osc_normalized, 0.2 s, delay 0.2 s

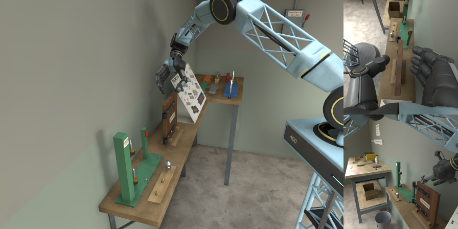R 540 -541 276, 27 68 -68, 93 -37 0, 56, tips 0 -41 176, 30 37 178, 0 37 178, -30 37 178. Camera 633 537 668, -8 -89 -45, -99 10 -1

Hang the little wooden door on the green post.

[-0.005, 0.002, -0.061, 0.000, 0.000, 0.000, 0.37, 0.000, 0.036, -0.001, 0.000, -0.035, -0.001, 0.000, -0.036, -0.001, 0.000, -0.035, -0.001]
